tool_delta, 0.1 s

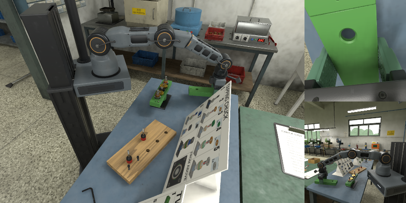R 378 592 836, 0 100 0, -11 0 -99, 56. Base. Camera 645, 1 63 78, 100 -1 0

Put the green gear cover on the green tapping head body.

R499500498500499500490 B500500500
